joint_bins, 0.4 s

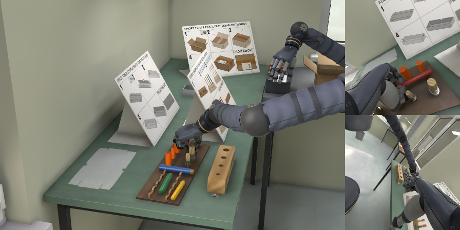R joints -4 59 22 121 108 -86 -46, 370 -301 1023, 6 20 -98, 28 94 21, 96, tips 15 -12 123, 21 106 124, 4 106 125, -13 107 122, -28 104 102. L joints 70 20 -96 76 29 -54 92, 665 48 828, 13 -16 -98, -98 -15 -11, 0, tips 18 -34 106, 19 -56 108, 6 -44 65, -10 -41 59, -21 -40 53. Torso joints 711. Base. Camera 175 1544 1618, 31 -87 -38, -94 -34 0

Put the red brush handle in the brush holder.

128 128 128 128 128 128 128 255 128 128 128 128 128 128 128 128 128 128 128 128 128 128 128 158 134 129 157 157 80 107 0 128 128 128 128 128 128 128 127 128 128 127 127 128 128 128 128 128 128 128
